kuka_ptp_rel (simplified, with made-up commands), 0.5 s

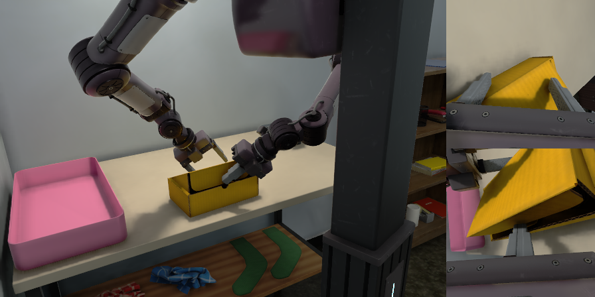R joints 21 36 -108 104 49 -37 -81, 301 -7 86, 65 38 -66, -28 -68 -67, 0. L joints 50 21 -90 70 -41 3 -90, 426 -54 72, -8 -60 -79, -56 -63 54, 92. Torso joints 933. Base. Camera -373 616 500, 70 -63 -33, -68 -73 -5

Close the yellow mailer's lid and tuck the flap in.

R: PTP_REL {A1 -0.42, A2 -0.17, A3 -0.25, A4 0.04, A5 0.74, A6 0.07, A7 -0.55}
R: GRIP(1.2)
L: PTP_REL {A1 -0.47, A2 -0.97, A3 -0.43, A4 -2.09, A5 0.62, A6 0.74, A7 -0.85}
L: GRIP(91.4)
